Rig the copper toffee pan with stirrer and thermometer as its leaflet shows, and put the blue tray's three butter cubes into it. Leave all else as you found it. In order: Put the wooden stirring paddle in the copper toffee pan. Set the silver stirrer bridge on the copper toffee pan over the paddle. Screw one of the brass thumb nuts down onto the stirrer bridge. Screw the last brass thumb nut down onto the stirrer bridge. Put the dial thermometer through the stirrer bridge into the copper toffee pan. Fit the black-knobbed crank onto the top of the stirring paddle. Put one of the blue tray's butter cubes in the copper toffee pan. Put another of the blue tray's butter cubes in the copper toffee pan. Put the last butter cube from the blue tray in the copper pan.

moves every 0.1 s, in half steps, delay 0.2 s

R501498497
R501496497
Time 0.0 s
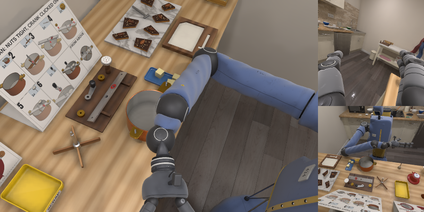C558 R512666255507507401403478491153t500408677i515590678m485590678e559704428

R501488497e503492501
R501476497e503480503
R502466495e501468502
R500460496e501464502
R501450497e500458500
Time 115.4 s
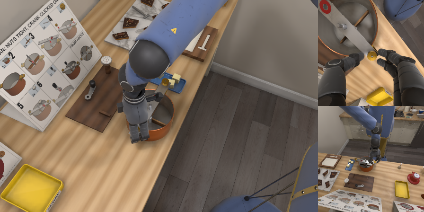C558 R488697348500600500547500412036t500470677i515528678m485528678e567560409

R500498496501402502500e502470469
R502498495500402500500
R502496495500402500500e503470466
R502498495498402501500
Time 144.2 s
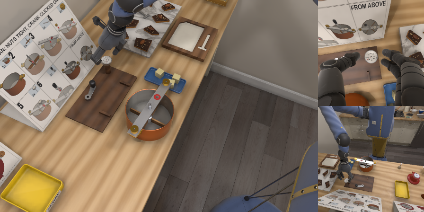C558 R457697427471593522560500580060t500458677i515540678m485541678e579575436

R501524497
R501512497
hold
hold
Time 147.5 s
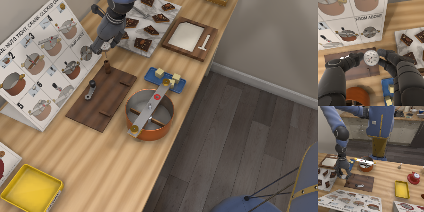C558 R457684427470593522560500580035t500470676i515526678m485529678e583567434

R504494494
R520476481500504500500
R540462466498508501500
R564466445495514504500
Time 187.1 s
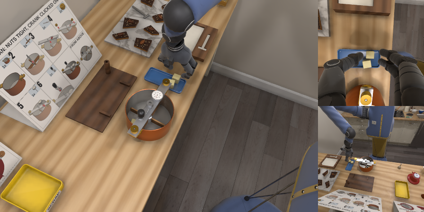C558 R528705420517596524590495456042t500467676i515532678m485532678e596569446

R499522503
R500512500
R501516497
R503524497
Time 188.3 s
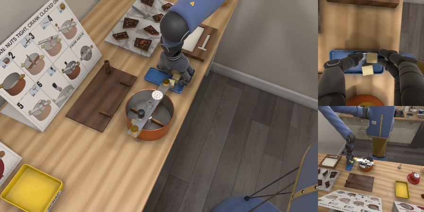C558 R528717421517596524590495457042t500467676i515532678m485532678e592577448

Ri500496500m500496500
Rt500504500
Rt500504500i500496500m500496500
Rt500504500i500496500m500496500
Rt500504500i500496500m500496500
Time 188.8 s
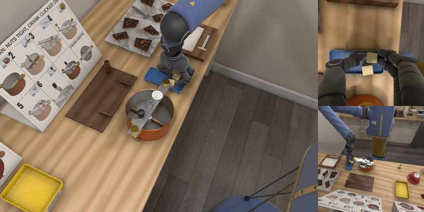C558 R528717421517596524590495457034t500472676i515528678m485528678e592577448

Rt500504500i500496500m500496500
Rt500501500i500496500m500496500
Ri500501500m500500501
Rt500503499i500498499m500498499
Rt500507498i500497499m500496499
Rt500508497i500495498m500495498
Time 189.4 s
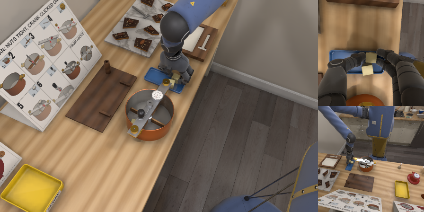C558 R528717421517596524590495457028t500475677i515525678m485525678e592577448

Ri500495499
Rt500507498i500494499m500494498
R500490496e498494496
R500482496
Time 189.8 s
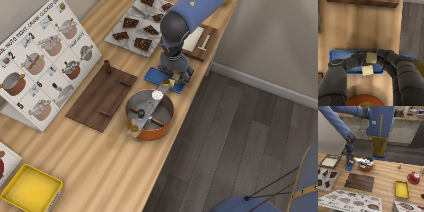C558 R528717421517596524590495457025t500477676i515524678m485524678e592577448

R501470497
R502462499
R499460498
R501464497
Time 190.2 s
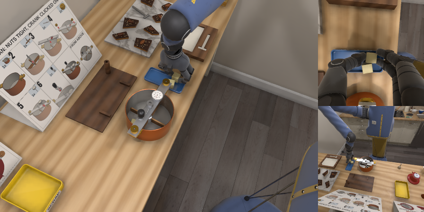C558 R528712421517596524590495457025t500477676i515523678m485524678e594573447

R501476497
hold
hold
hold
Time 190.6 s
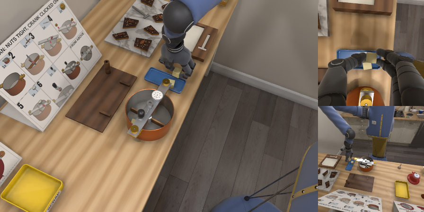C558 R528707421517596524590495457025t500477676i515523678m485524678e596571447

R499470487497492499500
R498442475494484500500e525468498
R497428458488470507500e546460507
R496428443484456513500e562464517
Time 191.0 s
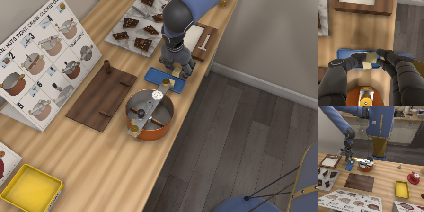C558 R527703420516596523592494460025t500477676i515523678m485524678e598567446

R492436434486448519500e563474521
R488452429488446523500e554486521
R483466423490446517500
R477474419492444512500
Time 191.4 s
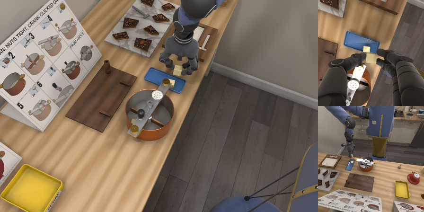C558 R526689407498599516600503494025t500477676i515523678m485524678e610560449

R471484417492444501500
R469490415492444490500e459498474
R465496417489444483500e444500465
R465500417483446481500e440508465
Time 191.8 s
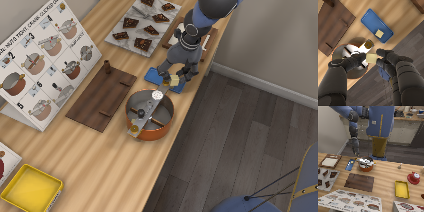C558 R520684389489599507593508536025t500477676i515523678m485524678e606558445

R464504415482448484500e439514469
R464510415483452490500e441520473
R472516429485466495500e450524480
R482522447491478499500
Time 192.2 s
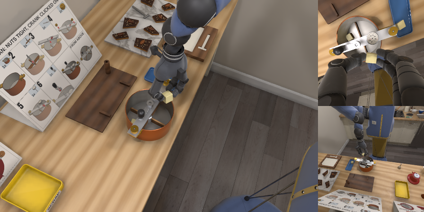C558 R512685371501600494572503570025t500477676i515523678m485524678e592559436

R490514472494490502500
hold
hold
hold
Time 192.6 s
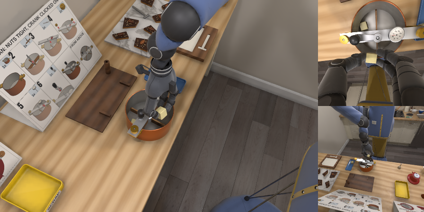C558 R508689362504599489561507579025t500477676i515523678m485524678e587562434

hold
hold
hold
R497514499502502506500
R494528500505504511500
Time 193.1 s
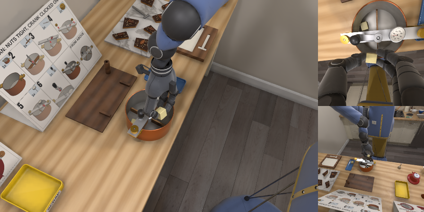C558 R508689362503599488561507579025t500477676i515523678m485524678e587562434

R496524502504504509500
R497514499502504506500
R499522498
R501534497
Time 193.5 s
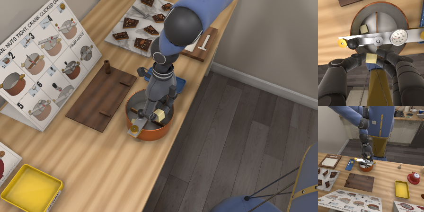C558 R507694363497600490563509577025t500477676i515523678m485524678e586565436

R501542497
R501542497e486526504
R503534497e488520503
R503524497e491518504
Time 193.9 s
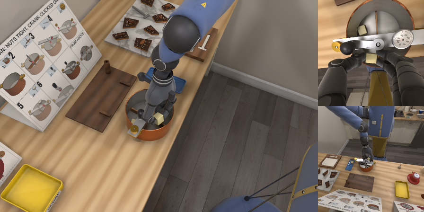C558 R507702363497600491563509577025t500477676i515523678m485524678e583570436

R500520496
R501518497
R499508498
hold
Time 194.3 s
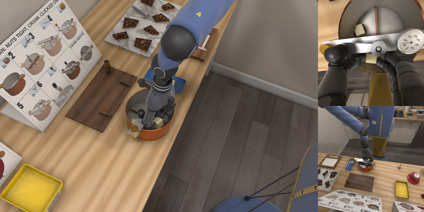C558 R507708362497600491563509577025t500477676i515523678m485524678e581573437

R501498497
hold
Rt500505499i500496499m500496499
Rt500502500i500499500m500499500
Rt500499500i500501500m500501500
